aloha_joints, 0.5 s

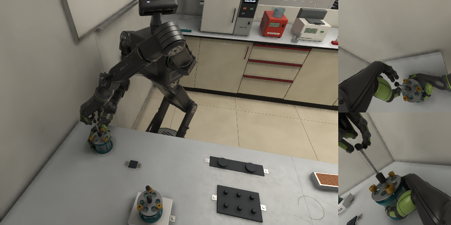R joints 13 8 -40 94 -4 -22 90, 515 86 36, 30 88 -36, 95 -28 12, 71, tips 15 11 124, 21 103 125, 4 91 126, -13 93 122, -27 93 108. L joints 138 19 -147 108 91 -22 58, 514 84 204, 1 0 -100, -90 43 0, 22, tips 15 -28 124, 23 -65 125, 6 -65 125, -10 -40 66, -22 -39 59. Torso joints 451. Base. Camera 726 740 824, -54 -49 -69, -68 73 1
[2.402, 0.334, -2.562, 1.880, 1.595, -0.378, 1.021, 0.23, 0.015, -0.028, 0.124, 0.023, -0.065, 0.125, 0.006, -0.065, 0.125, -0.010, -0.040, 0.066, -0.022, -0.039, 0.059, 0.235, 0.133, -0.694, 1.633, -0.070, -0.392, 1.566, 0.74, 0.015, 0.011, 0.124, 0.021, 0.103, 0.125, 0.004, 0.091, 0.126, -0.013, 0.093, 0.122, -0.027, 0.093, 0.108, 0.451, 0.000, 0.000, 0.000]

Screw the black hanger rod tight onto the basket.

[2.255, 0.257, -2.282, 1.829, 1.448, -1.102, 1.888, 0.23, 0.015, -0.028, 0.124, 0.023, -0.065, 0.125, 0.006, -0.065, 0.125, -0.010, -0.040, 0.066, -0.021, -0.039, 0.059, 0.235, 0.133, -0.694, 1.635, -0.074, -0.394, 1.563, 0.59, 0.015, 0.035, 0.121, 0.022, 0.094, 0.128, 0.004, 0.082, 0.125, -0.013, 0.090, 0.122, -0.027, 0.093, 0.108, 0.450, 0.000, 0.000, 0.000]
